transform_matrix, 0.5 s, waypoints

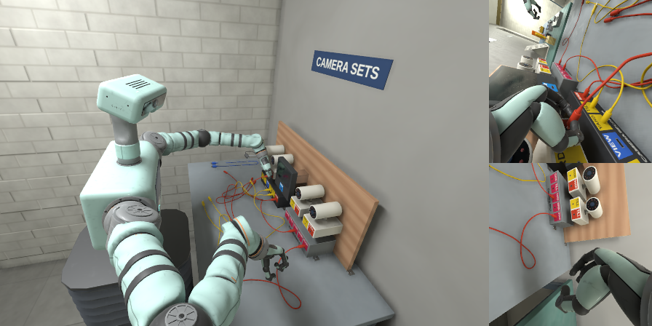R 410 -304 192, 20 -44 -88, 91 42 0, 11, tips 14 22 91, 15 56 92, 6 36 62. L 615 294 122, 38 0 -92, -1 100 0, 3, tips 14 -26 91, 16 -45 93, 6 -38 52. Base. Camera 181 -668 779, 25 84 -48, 96 -26 5
right matrix: -0.367 0.909 0.197 0.410 0.795 0.416 -0.440 -0.304 -0.483 -0.005 -0.876 0.192; gripper: 0.011; thumb: 0.014 0.022 0.091; index: 0.015 0.056 0.092; middle: 0.006 0.036 0.062
left matrix: -0.924 -0.006 0.381 0.615 -0.007 1.000 -0.001 0.294 -0.381 -0.003 -0.925 0.122; gripper: 0.003; thumb: 0.014 -0.026 0.091; index: 0.016 -0.045 0.093; middle: 0.006 -0.038 0.052
base: 0.000 0.000 0.000

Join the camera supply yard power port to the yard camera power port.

right matrix: -0.366 0.909 0.197 0.410 0.796 0.416 -0.440 -0.304 -0.482 -0.004 -0.876 0.192; gripper: 0.012; thumb: 0.014 0.022 0.090; middle: 0.006 0.037 0.062
left matrix: -0.924 -0.007 0.383 0.619 -0.007 1.000 0.001 0.295 -0.383 -0.002 -0.924 0.122; gripper: 0.000; thumb: 0.016 -0.040 0.083; index: 0.019 -0.030 0.082
